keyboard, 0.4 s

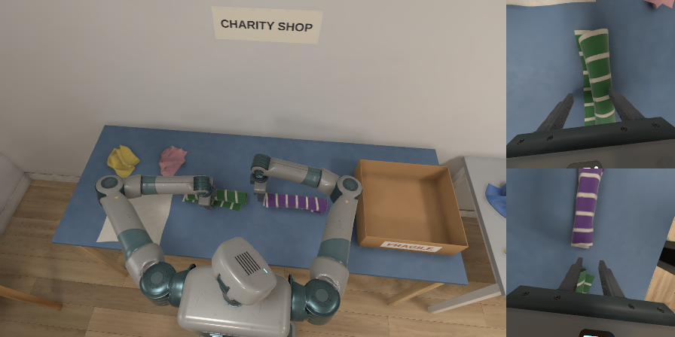R 13 1287 663, 0 100 0, -11 0 -99, 40. L -226 1371 686, 3 97 24, 10 -24 97, 86. Base. Camera 2245, -1 85 53, 100 2 0

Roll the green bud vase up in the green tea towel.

L> d1 r17 w8 k7 j1 x2
